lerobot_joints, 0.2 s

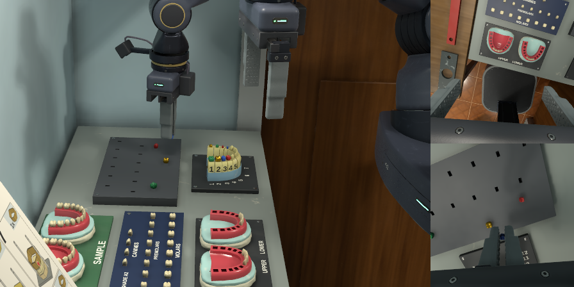R joints -4 44 -17 89 -11 45 24, 522 -275 70, 0 0 -100, -42 -91 0, 7. L joints -29 26 -7 90 -16 73 29, 451 95 275, 0 0 -100, 0 -100 0, 110. Torso joints 519. Base. Camera 686 934 580, -19 -90 -40, -98 19 4
{"right_j1.pos": -3.7, "right_j2.pos": 44.3, "right_j3.pos": -17.3, "right_j4.pos": 88.8, "right_j5.pos": -11.1, "right_j6.pos": 45.5, "right_j7.pos": 24.2, "right_grip.pos": 6, "left_j1.pos": -29.3, "left_j2.pos": 25.6, "left_j3.pos": -7.1, "left_j4.pos": 90.3, "left_j5.pos": -16.2, "left_j6.pos": 72.9, "left_j7.pos": 28.7, "left_grip.pos": 100, "t1.pos": 519.2, "forward.pos": 0.0, "left.pos": 0.0, "turn_left.pos": 0.0}

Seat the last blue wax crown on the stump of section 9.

{"right_j1.pos": -8.5, "right_j2.pos": 37.8, "right_j3.pos": -20.2, "right_j4.pos": 100.4, "right_j5.pos": -11.8, "right_j6.pos": 41.3, "right_j7.pos": 30.4, "right_grip.pos": 7, "left_j1.pos": -29.3, "left_j2.pos": 25.6, "left_j3.pos": -7.1, "left_j4.pos": 90.3, "left_j5.pos": -16.2, "left_j6.pos": 72.9, "left_j7.pos": 28.7, "left_grip.pos": 100, "t1.pos": 519.1, "forward.pos": -0.2, "left.pos": 0.0, "turn_left.pos": 0.0}
